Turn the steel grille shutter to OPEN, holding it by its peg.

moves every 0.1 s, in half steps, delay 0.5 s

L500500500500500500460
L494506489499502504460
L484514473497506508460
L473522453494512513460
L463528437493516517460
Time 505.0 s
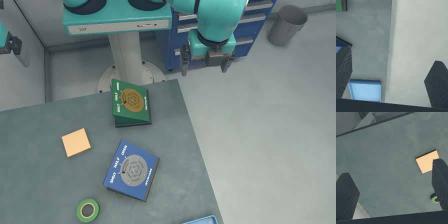C564 R400625340500600500599500516094 L529617336500600499599500515094

L455538424493520521467
L450540417490522525500
L447542415488522526500
L445546412488522526500
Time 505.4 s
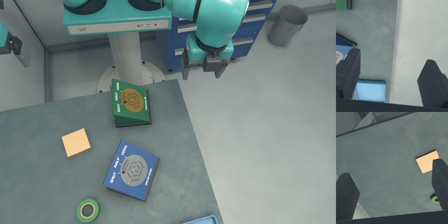C564 R400625340500600500599500516094 L525620331494600497599506510065

L445548414488522526500
L443548416488524526500
L442548418490524527500
L442552422490522527500
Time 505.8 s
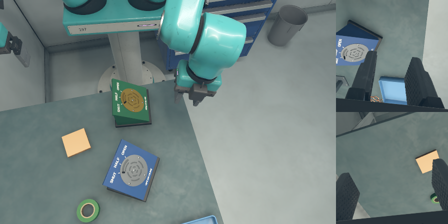C564 R400625340500600500599500516094 L515628313476597493597523493032

L439556425488522526500
L436556431488522526500
L438558442490520525500
L444552457493516519500
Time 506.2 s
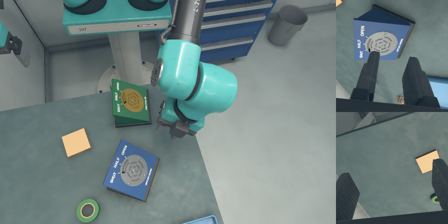C564 R400625340500600500599500516094 L501640293455589492587542472032

L456544473494510513500
L466536484497504506500
L481522493
hold
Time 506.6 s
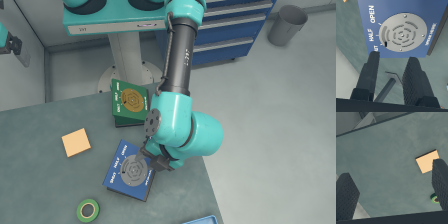C564 R400625340500600500599500516094 L489650281440580494574552458032

hold
L498500500
L490504496500502500500
L481508495498502502500
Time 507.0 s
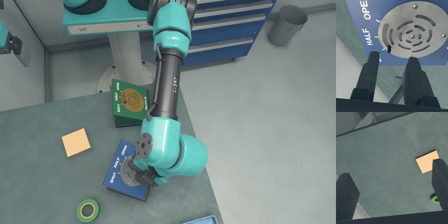C564 R400625340500600500599500516094 L482658277435576495569555453032

L479512495
L483512495
L486512496
L490508498
